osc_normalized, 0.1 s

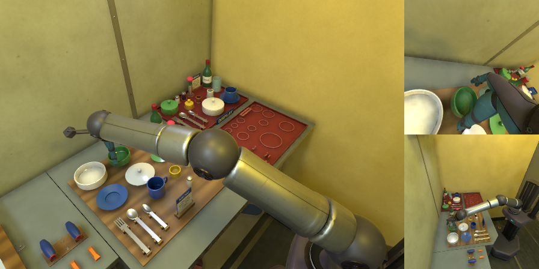R 780 -110 59, 0 0 -100, 53 -85 -1, 96, tips 15 -9 124, 24 103 125, 6 102 125, -10 40 66, -21 39 59. Base. Camera 256 357 707, 29 -69 -67, -92 -40 1

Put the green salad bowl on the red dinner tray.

[-0.006, -0.003, -0.048, 0.000, 0.000, 0.000, -0.86, 0.000, 0.034, -0.002, 0.000, -0.025, -0.001, 0.000, -0.030, 0.000, 0.000, 0.000, 0.000, 0.000, 0.000, 0.000, 0.000, 0.000, 0.000]
